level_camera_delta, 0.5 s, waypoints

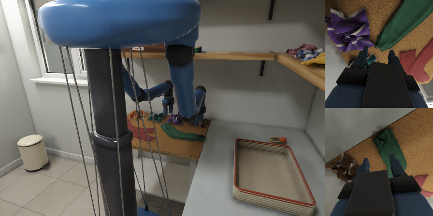R 242 567 1246, 0 100 0, -60 0 -80, 60. L 37 571 1437, -1 100 -1, -61 -1 -79, 60. Base. Camera 1460, -1 35 94, 100 2 0

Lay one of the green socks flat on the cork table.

R510500490500459500497 L489512495498458501493
